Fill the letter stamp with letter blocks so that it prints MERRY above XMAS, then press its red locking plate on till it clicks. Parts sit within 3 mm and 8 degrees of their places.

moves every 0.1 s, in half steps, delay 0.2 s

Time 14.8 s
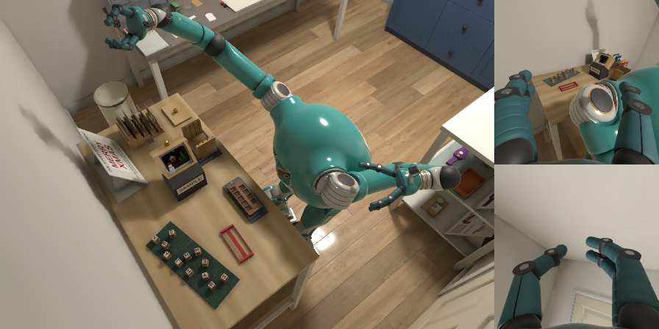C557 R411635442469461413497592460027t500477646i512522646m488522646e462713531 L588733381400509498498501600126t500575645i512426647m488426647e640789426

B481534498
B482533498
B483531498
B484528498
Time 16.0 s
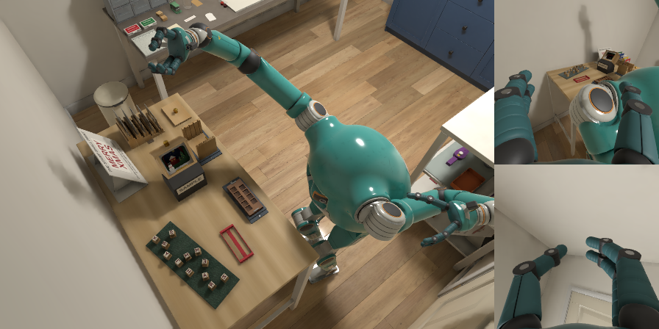C557 R442634417467461414496592460027t500477646i512522646m488522646e495713505 L618733354400509499499501600126t500575645i512426647m488426647e671789397

hold
hold
hold
hold
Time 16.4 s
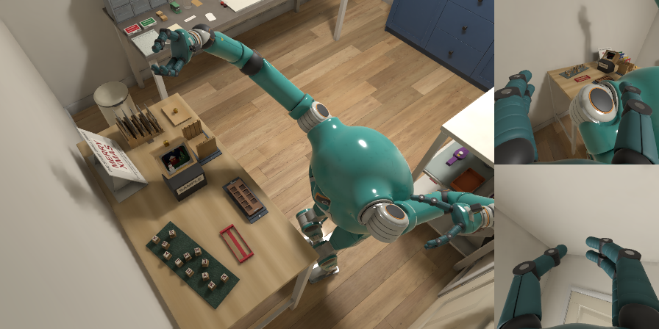C557 R444634416467461414496592460027t500477646i512522646m488522646e497713503 L620733352400509499499501600126t500575645i512426647m488426647e674789395

hold
R500502498
R496510488506500502500
R492530464516502506500
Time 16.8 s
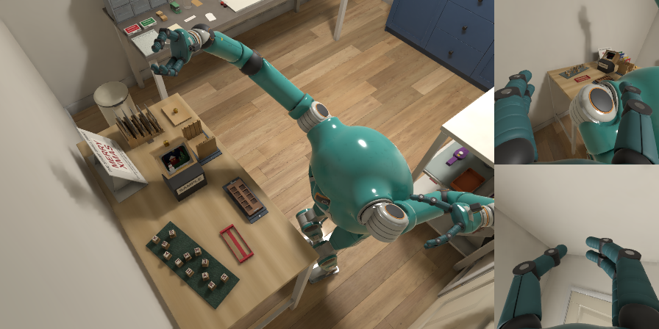C557 R444635416467461414496592460027t500477646i512522646m488522646e497713504 L620733352400509499499501600126t500575645i512426647m488426647e674789395

R486558430528504512500
R478588402540506518500e476506454
R475618382552506524500e468512438
R473650368564506528500e468514428
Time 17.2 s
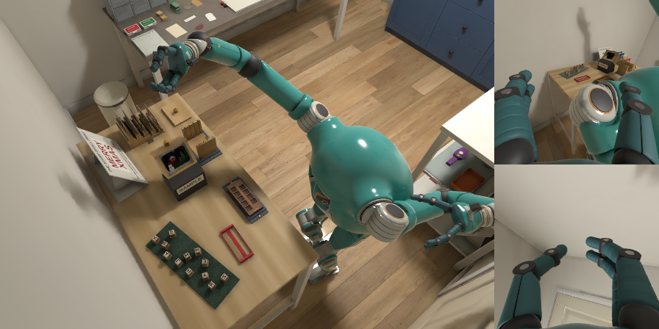C557 R441644405467473409489596475027t500477646i512522646m488522646e496712500 L620733352400509499499501600126t500575645i512426647m488426647e674789395

R473676364572504532500e468518416
R477696370578500534500e470526408
R481714382584496536500e474536404
R486718398584492538500e476544398
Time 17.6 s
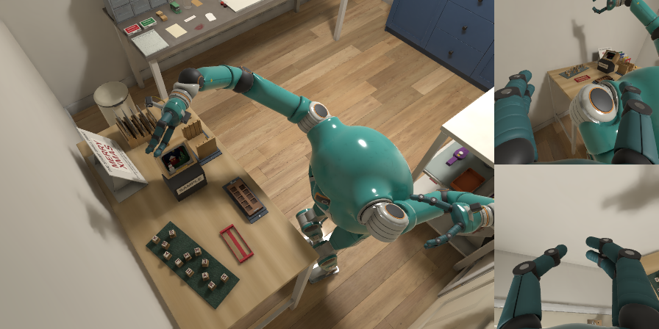C557 R435680377466513407468591524027t500477646i512522646m488522646e488716484 L620733352400509499499501600126t500575645i512426647m488426647e674789395

R492714418582488536500e482554400
R500706434580486536500e490554404
R508686450576484534500e498556408 Le500498500
R514660466570484530500e504558416 Le500500500
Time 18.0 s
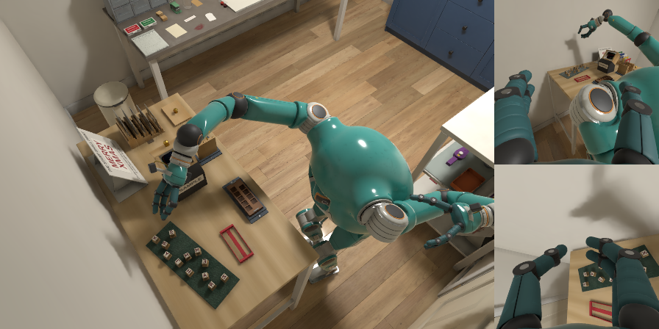C557 R432730356463557427443548567027t500477646i512522646m488522646e483726463 L620733352400509499499501600126t500575645i512426647m488426647e674789395

R516638476562486524500e510558426
R518612484552488520500e512550436
R518586490542488518500e512538452
R514562494530492514500e510530466
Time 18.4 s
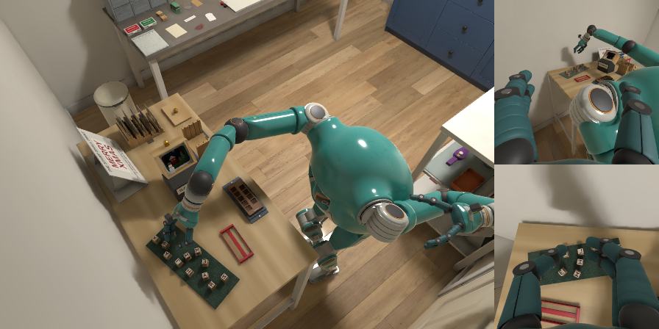C557 R435764349455578457430498571027t500477646i512522646m488522646e483739444 L620733352400509499499501600126t500575645i512426647m488426647e674789395

R510536496518496508500e508520480
R506520498510498502500
hold
hold
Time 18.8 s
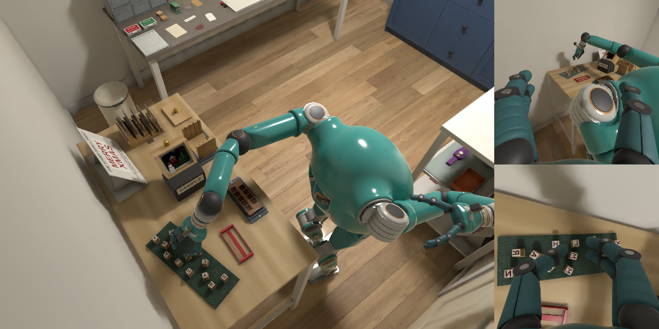C557 R438776349450582471427478564027t500477646i512522646m488522646e485746436 L620733352400509499499501600126t500575645i512426647m488426647e674789395

hold
R498530504504498492500
R494562508508496486500
R490580510512496482500
R492578510512496480500
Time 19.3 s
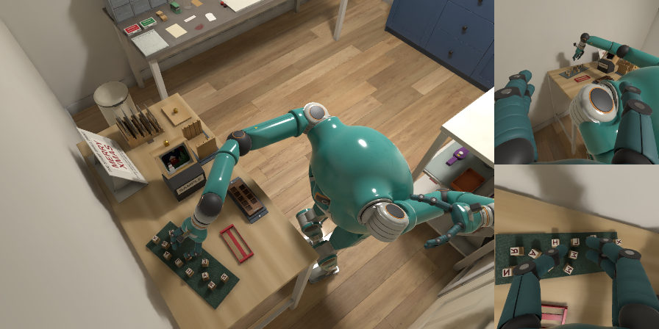C557 R438779349453584472426479563027t500477646i512522646m488522646e485747435 L620733352400509499499501600126t500575645i512426647m488426647e674789395

R496554508508498486500
R496524504504500494500
hold
R500502500
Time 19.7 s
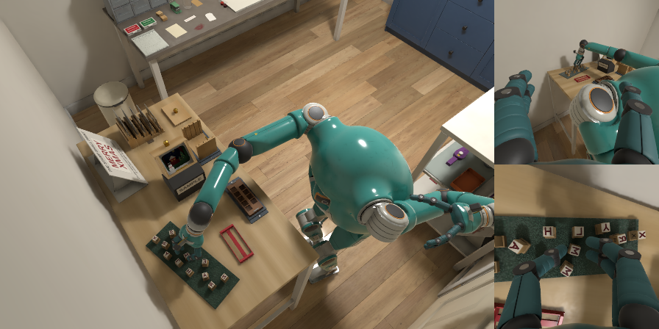C557 R436795351464591478422484560027t500477646i512522646m488522646e487753432 L620733352400509499499501600126t500575645i512426647m488426647e674789395

R500500500
hold
hold
R498508498
R498514498502502500500
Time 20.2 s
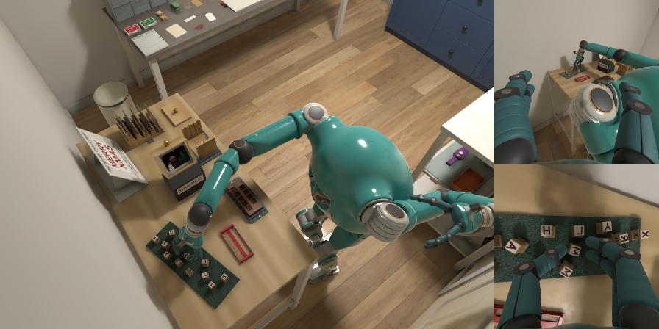C557 R436796351465591479422484560027t500477646i512522646m488522646e487753431 L620733352400509499499501600126t500575645i512426647m488426647e674789395

R500520498
R500520498
R500516500
R500506500
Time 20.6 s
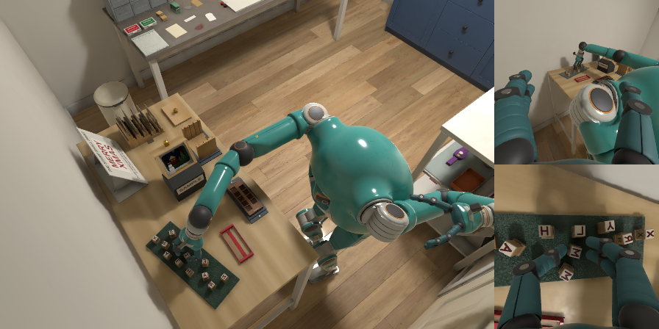C557 R436799351465591480422484561027t500477646i512522646m488522646e487754430 L620733352400509499499501600126t500575645i512426647m488426647e674789395

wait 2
R500502498t500505500i500492500m500492500
R502504498498500500500i500490500m500490500
Rt500505500i500494500m500494500
Rt500505500i500495500m500495500
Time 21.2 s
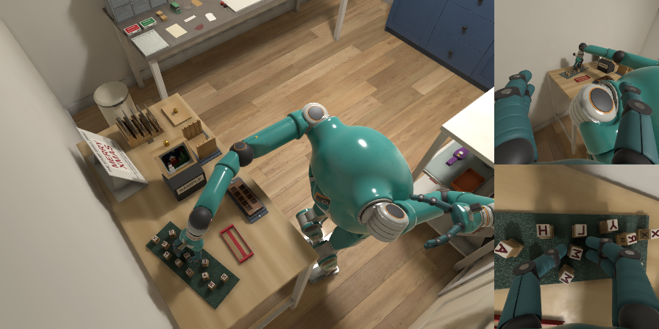C557 R436801351465591480422484561026t500478646i512521646m488521646e487756430 L620733352400509499499501600126t500575645i512426647m488426647e674789395

Rt500505500
Rt500501500i500499500m500499500
R498490500t500503498i500498499m500497498
R500476500t500506497i500496498m500494497
